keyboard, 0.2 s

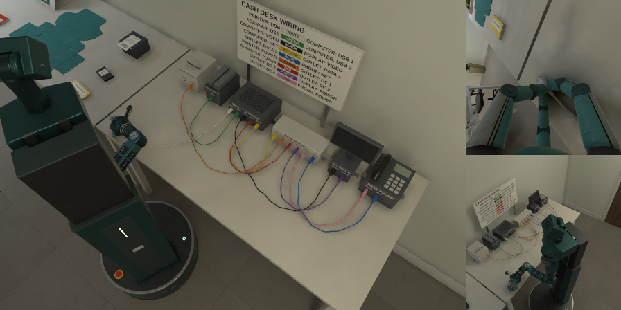R -600 1271 973, -53 67 52, 48 74 -46, 6, tips 0 -3 145, 13 8 151, -13 8 151. Base. Camera 1292, -2 85 53, 100 3 0

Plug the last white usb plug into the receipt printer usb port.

> r18 x6
